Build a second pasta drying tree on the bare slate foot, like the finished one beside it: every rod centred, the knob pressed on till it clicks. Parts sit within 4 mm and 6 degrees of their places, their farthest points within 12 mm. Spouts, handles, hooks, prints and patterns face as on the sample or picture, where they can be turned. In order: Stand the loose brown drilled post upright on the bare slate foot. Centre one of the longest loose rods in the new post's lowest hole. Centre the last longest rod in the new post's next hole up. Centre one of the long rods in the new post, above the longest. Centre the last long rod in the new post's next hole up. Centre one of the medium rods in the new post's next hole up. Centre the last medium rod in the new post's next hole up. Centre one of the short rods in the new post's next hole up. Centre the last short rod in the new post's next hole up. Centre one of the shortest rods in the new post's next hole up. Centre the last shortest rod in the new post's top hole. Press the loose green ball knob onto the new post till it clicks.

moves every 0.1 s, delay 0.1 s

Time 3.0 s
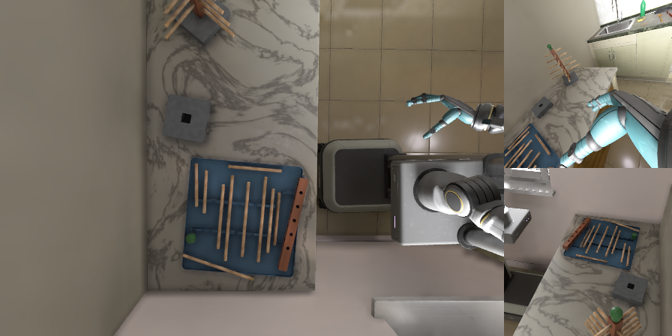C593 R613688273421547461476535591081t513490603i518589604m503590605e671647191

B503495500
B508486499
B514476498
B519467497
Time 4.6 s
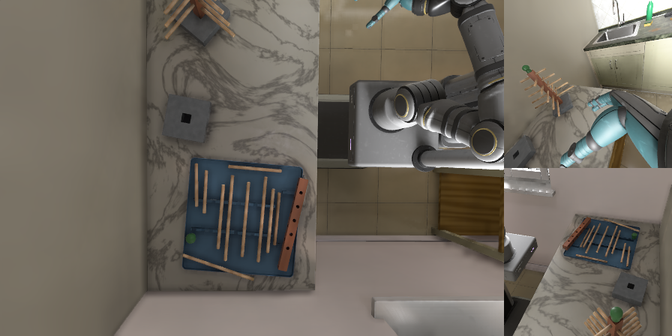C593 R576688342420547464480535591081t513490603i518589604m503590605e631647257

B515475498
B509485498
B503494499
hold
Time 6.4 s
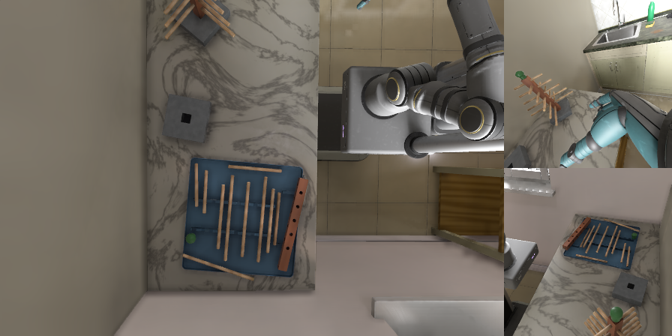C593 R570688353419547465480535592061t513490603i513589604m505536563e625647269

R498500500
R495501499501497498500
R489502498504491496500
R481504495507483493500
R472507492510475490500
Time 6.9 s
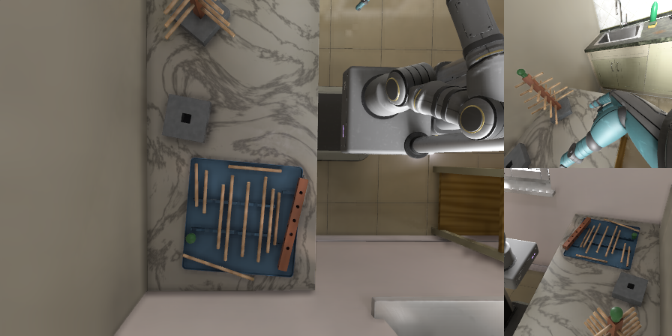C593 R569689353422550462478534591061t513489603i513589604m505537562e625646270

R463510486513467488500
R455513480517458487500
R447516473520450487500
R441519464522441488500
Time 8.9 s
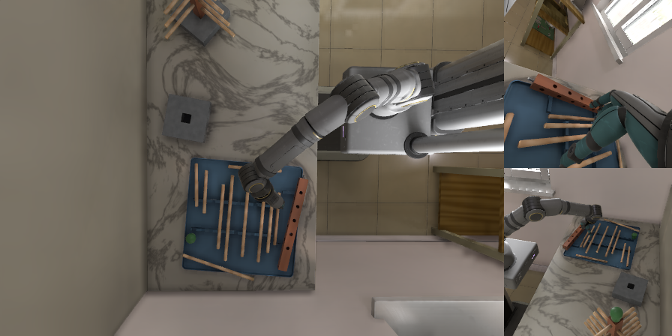C593 R526744212491599491576501435061t513489603i513589604m505537562e563671280

R547524448488470505500
R537518463491478503500
R525512476493485502500
R514506488
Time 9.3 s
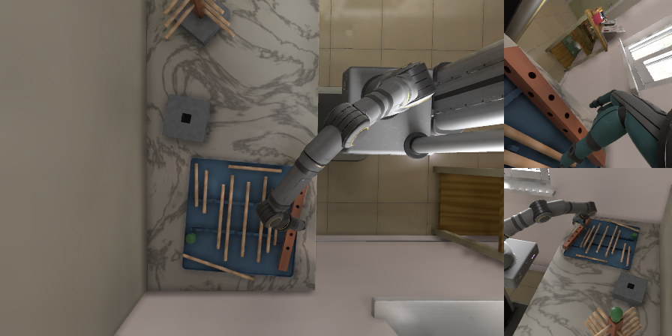C593 R542753190492596473595499470061t513489603i513589604m505537562e563681268

hold
R501500500
hold
hold
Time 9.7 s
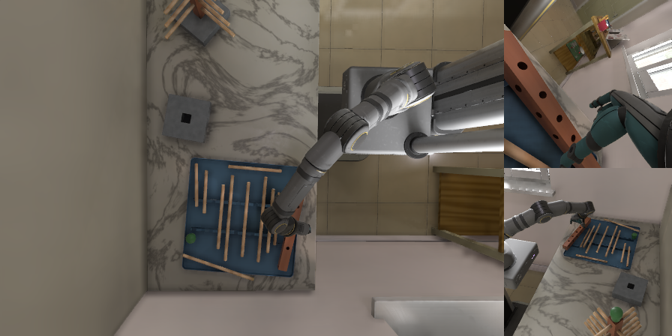C593 R546755187494595469597499477061t513489603i513589604m505537562e564683265

hold
hold
hold
R500498502
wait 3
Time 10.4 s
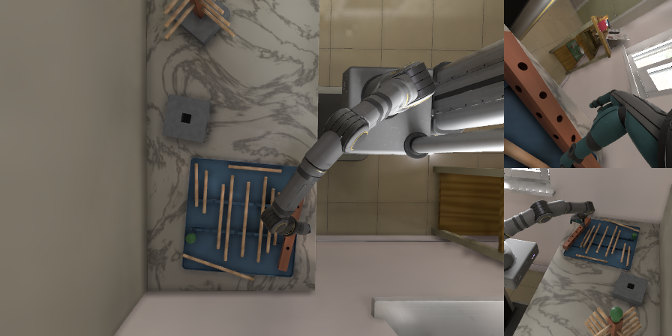C593 R546755187494595470597499477061t513489603i513589604m505537562e564683266

R500500501
R500502501t500506501i500494501
R500505502t500509500i500489498
R500507502500499500500t500512495i500489494
R499508502t500513488i500488487
R500508502t500511488i500490489
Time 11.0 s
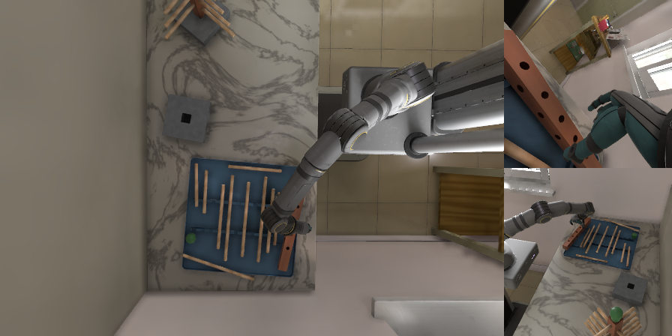C593 R546756187494595470597499477046t513499603i513577603m505537562e564684266

R500509502t500506495i500500499
R500508502t500504499i500496499m500500499
R500508502t500502498i500498498m500499500
R500508501t500501500i500496498m500500499
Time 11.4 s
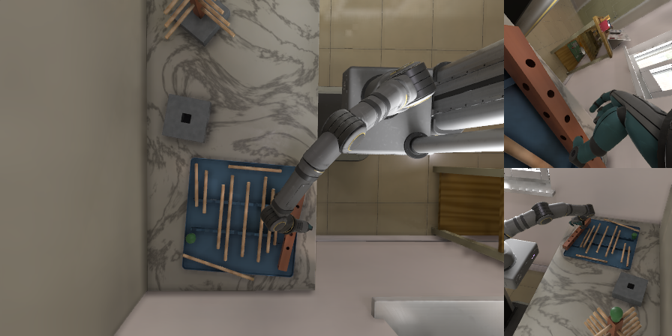C593 R546759187494595470597499477032t513509594i513571595m505537562e563685265

R500508501t500505499i501495498m500500497
R500508501t500499499i500500499m500500501
R500508501t500500498m500500501
R500508501m500500502
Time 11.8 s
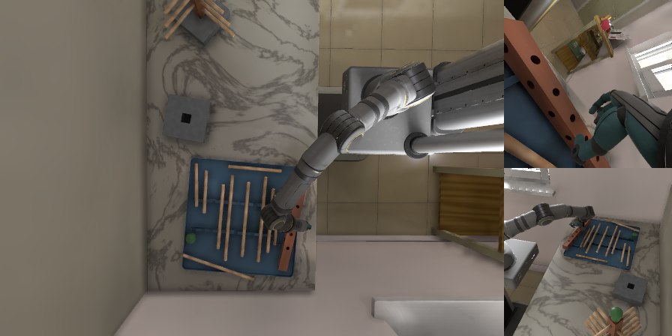C593 R546762188494595470597499477026t513513593i514565592m505537561e563687265

R500508501
R500508501
R500508501
R500508500
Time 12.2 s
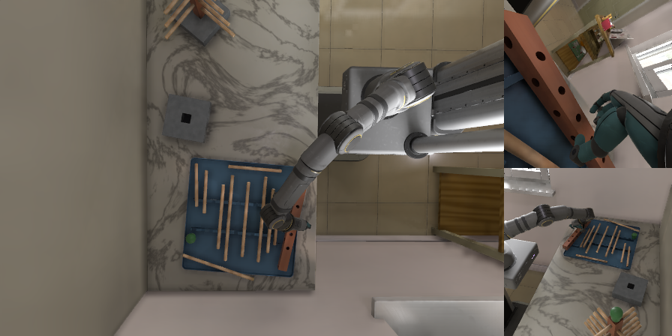C593 R546765188494595470597499477028t513511591i513567592m505536562e562689265

R500508500
R500508501
R500508501
hold
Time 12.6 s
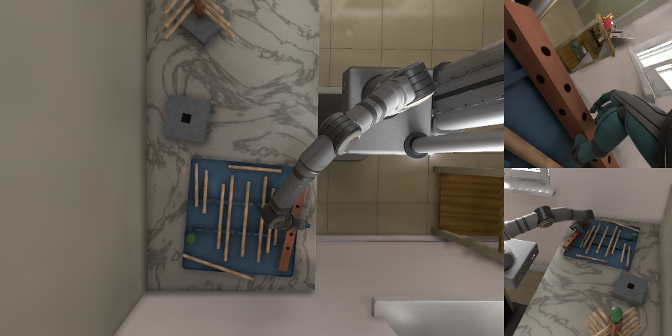C593 R546768187494595470597499477028t513511591i513567592m505536562e562691264

hold
hold
hold
Rt500506500i500495500
hold
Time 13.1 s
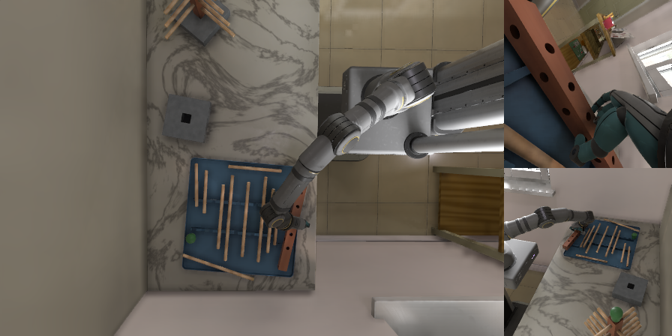C593 R546770187494595470597499477028t513511591i513567592m505536562e562692264

Ri501495500
Ri501495500
Ri501495500
Ri501495500
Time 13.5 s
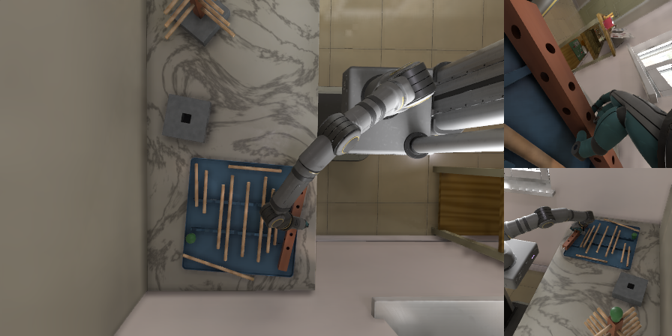C593 R546770187494595470597499477019t513517591i514561592m505536562e562692264

Rt500498499i500499499
Rt500503498i500496498m500500498
Rt501507498i501493497m500500497
Rt501509498
R500493501t501510498i502491497m500500497
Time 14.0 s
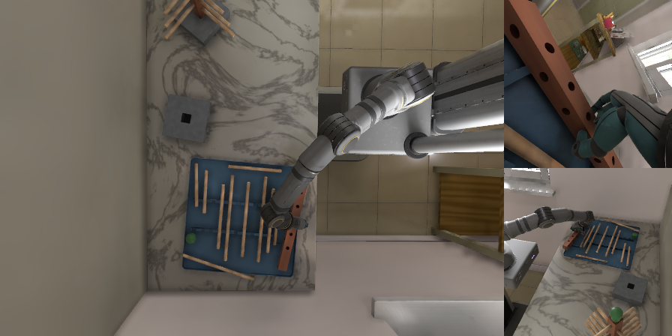C593 R546770187494595470597499477017t513517590i514558591m505537561e562692264

R500483502m500500497
R500471503501503500500i501490497
R501464504504509499500m500500497
R502461507507515498500
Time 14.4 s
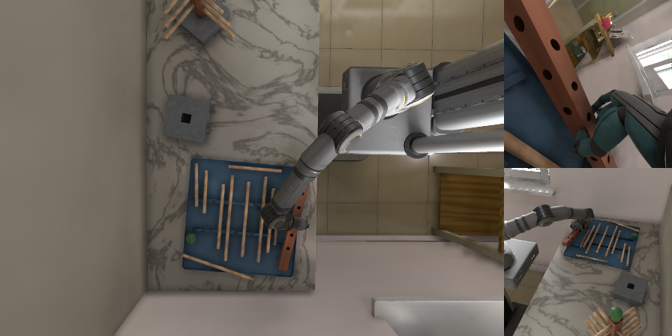C593 R546764188493595470597499476017t514518591i515558592m505537557e562689265

R503462512508518497500
R503465518509520497500m500500498
R501467522509521496500
R499470524509521496500
